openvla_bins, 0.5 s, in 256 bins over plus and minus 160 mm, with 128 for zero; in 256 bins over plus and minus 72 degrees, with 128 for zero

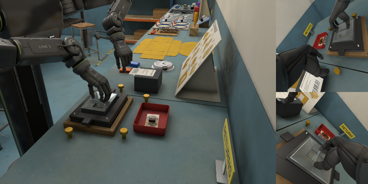R -140 18 810, 0 88 48, 97 12 -23, 38, tips 13 11 104, 18 62 105, 3 62 105, -10 62 102, -24 59 92. L -72 -102 943, 1 88 47, -50 -41 77, 22, tips 13 -16 105, 13 -63 105, 5 -37 62, -8 -34 56, -18 -33 50. Base. Camera 473, -1 -88 -47

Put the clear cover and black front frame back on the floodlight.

128 123 125 128 128 128 139 127 103 133 128 143 132 128 138 131 128 135 129 128 130 128 191 161 83 128 141 135 68 128 128 128 128 128 128 128 128 128 128 128 128 128 128 128 128 128 128
